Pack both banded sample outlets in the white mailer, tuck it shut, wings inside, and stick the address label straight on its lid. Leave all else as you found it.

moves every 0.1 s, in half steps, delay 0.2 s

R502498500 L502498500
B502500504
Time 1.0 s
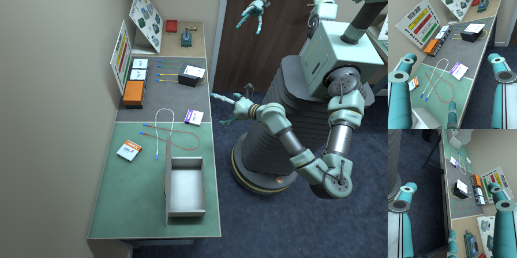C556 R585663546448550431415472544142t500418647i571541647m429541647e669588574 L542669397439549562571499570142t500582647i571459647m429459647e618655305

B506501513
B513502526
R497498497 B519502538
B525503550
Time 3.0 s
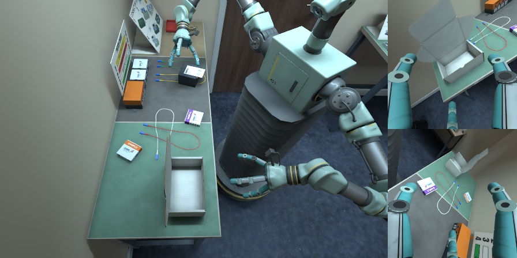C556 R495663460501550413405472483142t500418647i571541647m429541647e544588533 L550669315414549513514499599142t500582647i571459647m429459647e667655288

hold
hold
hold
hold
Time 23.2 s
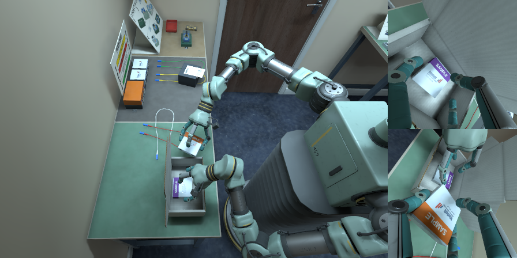C556 R506690356461563433409461517070t500443648i514508647m453529648e574642449 L500698320428569506431428505081t500504645i561465647m438465647e564691259

R500500445500548498500 L536446424503536514500
R498498443500550500500 L535460410503542514500e544482351
R497496441500552500500 L533466402505544513500e563480342
R497496441500552500500 L531472399507544511500e578476345
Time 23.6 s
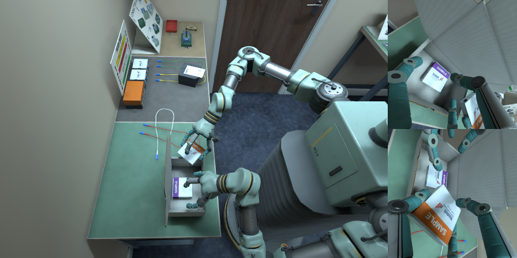C556 R505690348446564446416462539070t500443648i514508647m453529648e568648443 L505688309425563521439423517082t500504645i562464647m438465647e567688240

R497496441500550500500 L525472402510540508500
R498498443500550500500 L513474411517530502500
R498500443500550500500 L499476420523518495500
R498500443502550500500e444542379 L484480430532506487500
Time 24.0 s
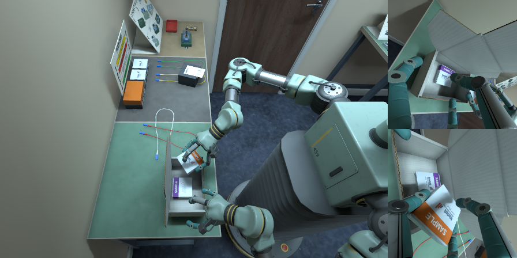C556 R504690338433564464431462562070t500443648i514508647m453529648e558653428 L509684293430558541448419526082t500504645i562464647m438465647e580683215

R498500443502548500500e465590364 L473480436536498480500
R496504444502546498500e498654347 L470482439539492475500
R493514450501542496500e531680337 L468482441539492475500
R489536461501534494500e548658356 L468484441539490475500
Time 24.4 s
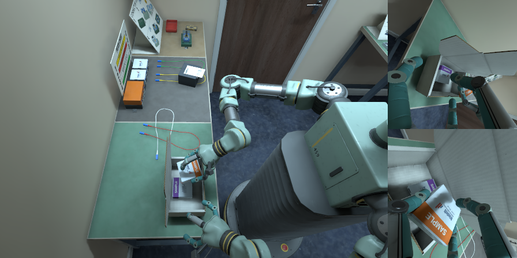C556 R503691328426565484450462578070t500443648i514508647m453529648e551666407 L506681282436555554440421510082t500504645i562464647m438465647e587678205

R483552471502526491500e549614389 L469484445537492475500
R479568480502516491500e544578422 L475486454532492478500
R477572487502510491500e538556449 L480488467523494485500
R478570493500504492500e532544468 L490492482514496491500
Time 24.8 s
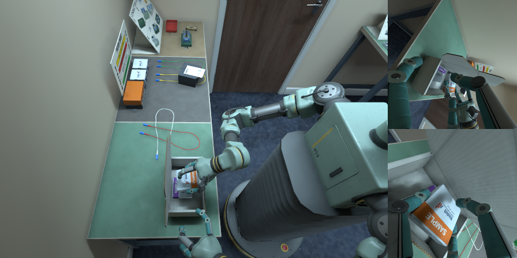C556 R500699322427569497462464585070t500443648i514508647m453529648e558689385 L500679272442552563429431490082t500504645i562464647m438465647e590676201

R483560498e526534480
R490546500500500498500e522526489
R497532503e519520492 L502496502
R500518502500500500500e515514493 L502496502
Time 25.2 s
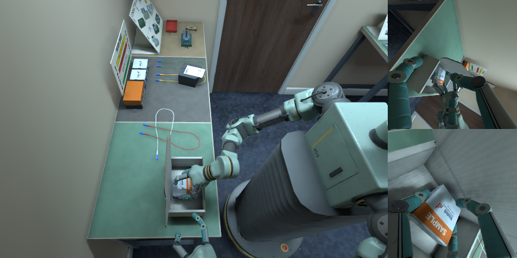C556 R496710321430572498462465586070t500443648i514508647m453529648e563696381 L499678270443550565426435485082t500504645i562464647m438465647e590675201

R502512502e510512492
Re505506493
hold
hold
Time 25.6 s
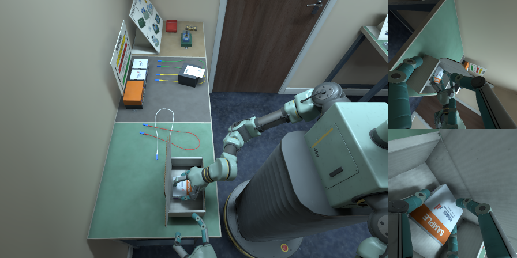C556 R496713321430572498462465586070t500443648i514508647m453529648e566698380 L499678269443550565426435485082t500504645i562464647m438465647e590675201

hold
hold
R501498504
R502498508 L503496505
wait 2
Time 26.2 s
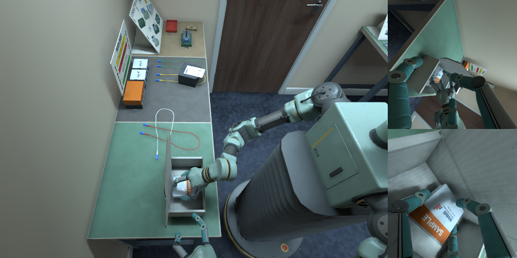C556 R496713321430572499462465586070t500443648i514508647m453529648e566699380 L499678270443550565426435485082t500504645i562464647m438465647e590675201

hold
L503498503
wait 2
Rt500487499i489494497m490506500
Rt500483498m486508498
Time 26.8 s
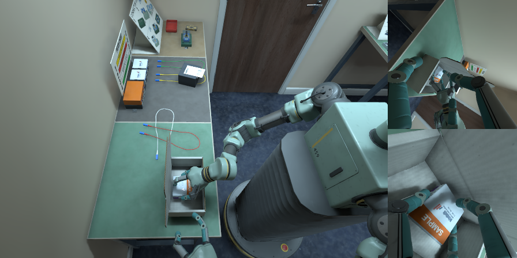C556 R496713322430572498462465586070t500443648i514508647m453529648e566699380 L499678270443550565426435485082t500504645i562464647m438465647e590675201

Rt500480496m483510497
Rt500489498m488507498
Rt500494500m493503499
Rm498500500
